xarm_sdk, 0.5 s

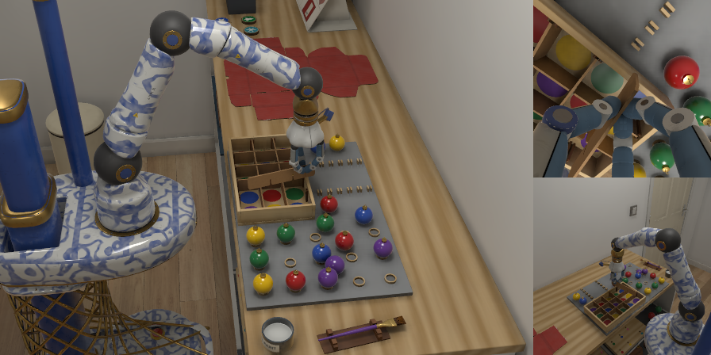R 512 37 120, 1 3 -100, 18 -98 -3, 0, tips 0 -10 147, 6 5 146, -6 5 146. Base. Camera 254 -1313 1191, 9 77 -63, 99 -12 0
arm.set_servo_cartesian([511.8, 36.8, 120.2, -178.2, -1.0, 10.2])
arm.set_gripper_position(2)
arm.move_thumb(0.0, -9.5, 146.9)
arm.move_index(5.8, 4.5, 146.2)
arm.move_middle(-6.1, 4.6, 146.2)
base.move(0.0, 0.0, 0.0)

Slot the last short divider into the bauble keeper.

arm.set_servo_cartesian([491.5, 19.8, 105.5, -177.8, -0.2, 0.1])
arm.set_gripper_position(0)
arm.move_thumb(0.0, 2.0, 140.9)
arm.move_index(-6.4, -4.0, 137.7)
arm.move_middle(5.9, -3.5, 138.2)
base.move(-0.1, -0.1, 0.0)
